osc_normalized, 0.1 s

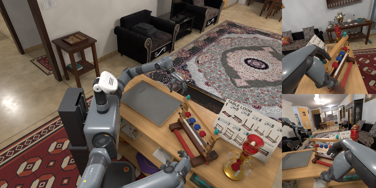R 430 -251 380, -24 72 -66, 88 45 17, 55, tips 17 11 124, 27 82 124, 6 83 124, -13 40 66. L 518 249 386, -7 -41 -91, -94 33 -8, 60, tips 16 -9 124, 27 -84 125, 6 -85 124, -13 -41 66. Base. Camera 243 -727 1223, 2 75 -66, 100 -1 2

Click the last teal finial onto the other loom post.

[0.000, 0.000, 0.000, 0.000, 0.000, 0.000, -0.14, 0.000, 0.000, 0.000, 0.000, 0.000, 0.000, 0.000, 0.000, 0.000, 0.000, 0.000, 0.000, -0.040, 0.004, 0.000, -0.052, 0.010, -0.018, -0.25, 0.000, 0.000, 0.000, 0.000, 0.000, 0.000, 0.000, 0.000, 0.000, 0.000, 0.000, 0.000, 0.000, 0.000, 0.000]
